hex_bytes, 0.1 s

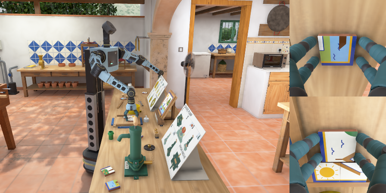R -101 678 1638, 0 100 0, -100 0 -8, 52, tips 19 -34 131, 19 35 131, -19 35 131, -19 -34 131. L 194 689 2581, 0 100 0, 99 0 16, 63, tips 19 40 131, 19 -40 131, -19 -40 131, -19 40 131. Base. Camera 706, 0 29 96, 100 -1 0

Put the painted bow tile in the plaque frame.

8008008008008008008338007D880080080F80080080F8008007D98008008008008008008008478007F4800800800800800800800800800800800800800
